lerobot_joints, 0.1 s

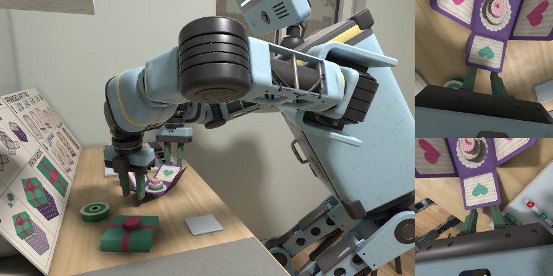R joints 95 17 -65 100 -111 101 -2, 487 -20 38, 0 16 -99, 97 -25 -4, 30. L joints -43 139 60 97 -74 62 -57, 545 213 39, 0 -16 -99, -97 26 -4, 31. Torso joints 337. Base. Camera 319 853 337, 6 -97 -23, -100 -7 1
{"right_j1.pos": 95.0, "right_j2.pos": 17.3, "right_j3.pos": -64.7, "right_j4.pos": 99.8, "right_j5.pos": -111.3, "right_j6.pos": 100.5, "right_j7.pos": -1.9, "right_grip.pos": 28, "left_j1.pos": -42.5, "left_j2.pos": 138.9, "left_j3.pos": 59.9, "left_j4.pos": 96.6, "left_j5.pos": -73.5, "left_j6.pos": 62.5, "left_j7.pos": -57.0, "left_grip.pos": 28, "t1.pos": 337.3, "forward.pos": 0.0, "left.pos": 0.0, "turn_left.pos": 0.0}

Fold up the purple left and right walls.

{"right_j1.pos": 99.4, "right_j2.pos": 14.4, "right_j3.pos": -66.0, "right_j4.pos": 91.9, "right_j5.pos": -102.5, "right_j6.pos": 99.7, "right_j7.pos": -4.0, "right_grip.pos": 28, "left_j1.pos": -40.0, "left_j2.pos": 137.1, "left_j3.pos": 59.8, "left_j4.pos": 104.2, "left_j5.pos": -80.2, "left_j6.pos": 57.7, "left_j7.pos": -48.9, "left_grip.pos": 28, "t1.pos": 337.6, "forward.pos": 0.0, "left.pos": 0.0, "turn_left.pos": 0.0}
